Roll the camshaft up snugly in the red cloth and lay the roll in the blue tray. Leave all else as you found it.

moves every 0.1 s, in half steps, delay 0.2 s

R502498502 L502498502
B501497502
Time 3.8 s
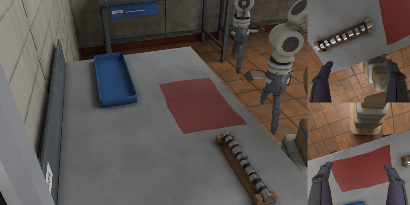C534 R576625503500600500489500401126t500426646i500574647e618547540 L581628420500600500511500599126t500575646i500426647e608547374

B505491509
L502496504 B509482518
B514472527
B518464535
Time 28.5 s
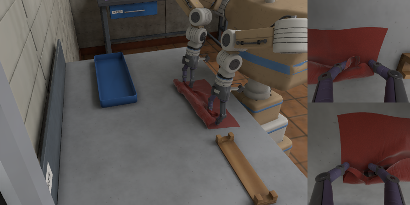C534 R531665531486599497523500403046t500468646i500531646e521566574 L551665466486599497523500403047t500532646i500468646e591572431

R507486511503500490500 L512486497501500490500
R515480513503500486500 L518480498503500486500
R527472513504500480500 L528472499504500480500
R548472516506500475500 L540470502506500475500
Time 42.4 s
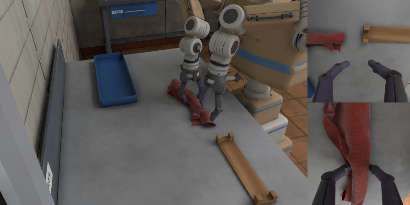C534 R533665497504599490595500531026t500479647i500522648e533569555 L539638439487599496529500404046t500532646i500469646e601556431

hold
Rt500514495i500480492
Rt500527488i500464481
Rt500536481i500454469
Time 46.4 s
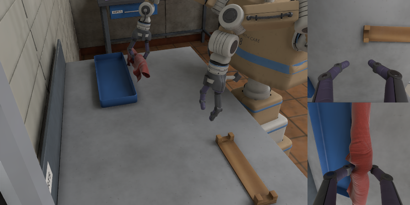C534 R474645561475596488593527524018t500485645i500520648e517565615 L539638439487599496529500404046t500532646i500469646e601556430

hold
hold
hold
hold
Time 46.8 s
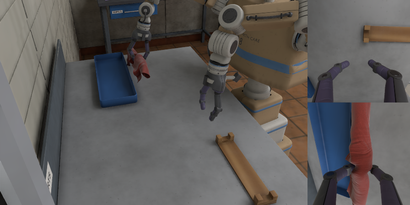C534 R474645561475596488593527523018t500485645i500520648e517565615 L539638439487599496529500404046t500532646i500469646e601556431

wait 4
R489494495500500502500
R471496491500502504500
R448502483503502508500
R431510476503500510500
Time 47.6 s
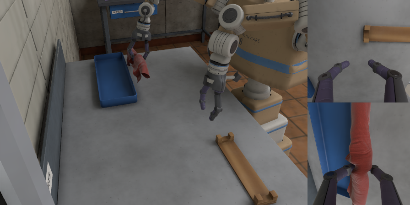C534 R471646560474596488593528523018t500485645i500520648e516566613 L539638439487599496529500404046t500532646i500469646e601556431

R429518477503500508500
R432524480501500506500
R442530483
R452530486500500504500
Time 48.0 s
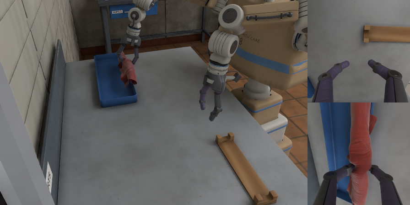C534 R456651556470595491592531523018t500485645i500520648e513572601 L539638439487599496529500404046t500532646i500469646e601556431

R459526488e492554440
R463520489
R471518493
R477510494
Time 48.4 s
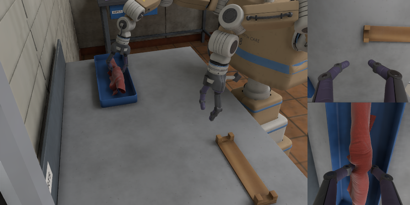C534 R444659553469595490592532523018t500485645i500521648e511582589 L539638439487599496529500404046t500532646i500469646e602556430

R487504495
R498498498
R504498502
hold
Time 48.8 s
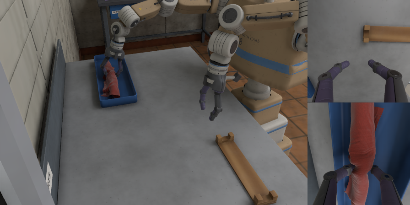C534 R439662551469595490592533523018t500485645i500521648e512587581 L539638439487599496529500404046t500532646i500469646e602556430

hold
R506502501i500452469
Rt500522489i500461478
Rt500502498i500486493
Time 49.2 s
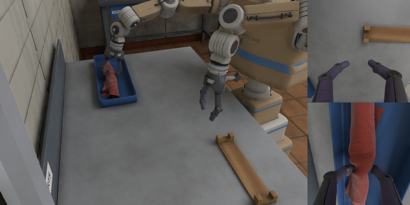C534 R439662551469594490591533523018t500485645i500520648e512588581 L539638439487599496529500404046t500532646i500469646e601556431

Rt500486500i500507498
R504500504t500484500i500512499
Rt500485501i500515501
Rt500494501i500511501
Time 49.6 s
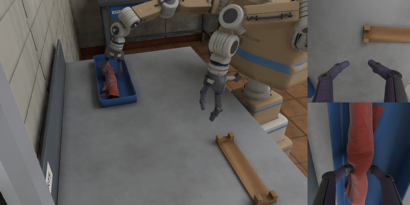C534 R439663551469594490591533523028t500477645i500521646e512588581 L539638439487599496529500404046t500532646i500469646e601556431

Rt500499501i500510501
Rt500502500i500509501
Ri500509501
R508498503
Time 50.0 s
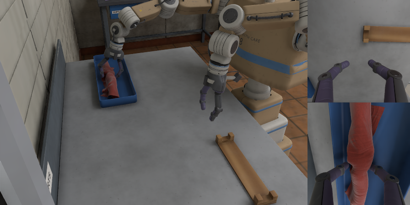C534 R439663551468594490591533523045t500468646i500529646e512588581 L539638439487599496529500404046t500532646i500469646e601556431

Ri500509502
R506498503
R506498503
R506496503
R508490503
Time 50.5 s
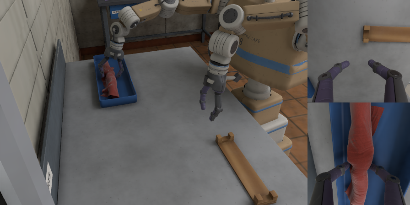C534 R439662551468594491591533523047t500468646i500532646e512588581 L539638439487599496529500404046t500532646i500469646e601556431

R513480505i500504501
R521460508i500499500
R531440511i500495499
R540426518i500494499
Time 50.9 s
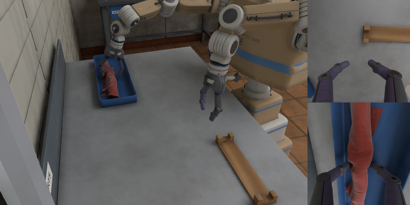C534 R440659552468594491591533523052t500468646i500537648e512583585 L539638439487599496529500404046t500532646i500469646e601556431

R547414526
R549410529
R547412530
R541426526
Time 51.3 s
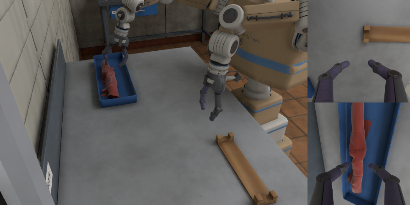C534 R448642556467594490591534523047t500468646i500532647e514569598 L539638439487599496529500404046t500532646i500469646e601556431

R532444519
R519468510e512478501
hold
hold
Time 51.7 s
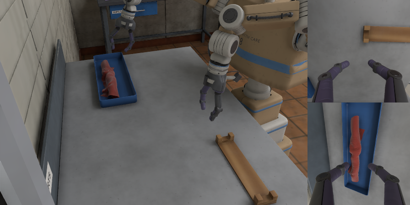C534 R455628560468594490591534523046t500468646i500532647e517562604 L539638439487599496529500404046t500532646i500469646e601556431

hold
hold
hold
R506496497
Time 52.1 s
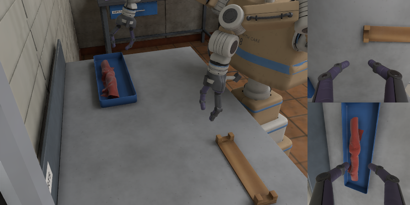C534 R455628561468594491591533523046t500468646i500532647e518561604 L539638439487599496529500404046t500532646i500469646e601556431

hold
hold
hold
hold
hold
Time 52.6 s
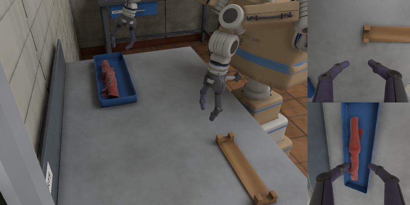C534 R455628560468594491591533523046t500468646i500532647e518561604 L539638439487599496529500404046t500532646i500469646e601556431

hold
hold
hold
hold
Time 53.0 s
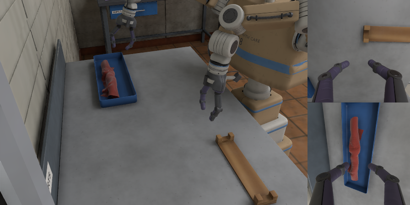C534 R455628560468594491591533523046t500468646i500532647e518561604 L539638439487599496529500404046t500532646i500469646e601556431

hold
hold
hold
hold
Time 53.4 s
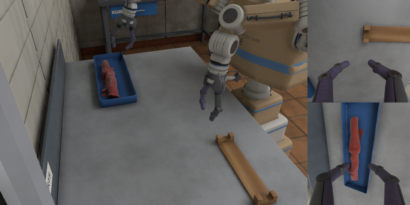C534 R455628560468594491591533523046t500468646i500532647e518561604 L539638439487599496529500404046t500532646i500469646e601556431

done
